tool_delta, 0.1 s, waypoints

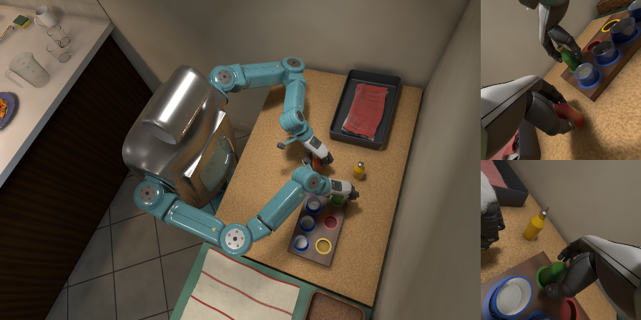R 124 1109 380, 3 100 0, 100 -3 -7, 60, tips 15 9 125, 21 84 125, 4 84 125. L 68 1121 526, 2 100 -1, -83 2 56, 32, tips 16 -20 124, 21 -67 125, 4 -68 125. Base. Camera 1984, -19 88 44, 98 21 0

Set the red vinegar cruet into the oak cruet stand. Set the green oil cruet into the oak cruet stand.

R500500500500500500499t500500500i500500500m500500500 L500500500500500500485t501489498i500504499m500504499
